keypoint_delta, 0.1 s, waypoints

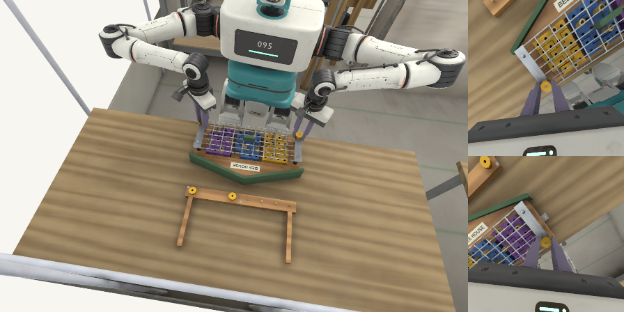R -91 770 598, 0 100 0, -60 0 80, 25. L 276 770 545, 0 100 0, -81 0 58, 26. Base. Camera 878, 3 87 50, 100 -4 0

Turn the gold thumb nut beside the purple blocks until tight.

R500500500471500516528499484 L500500500533500494468500507 B500500500
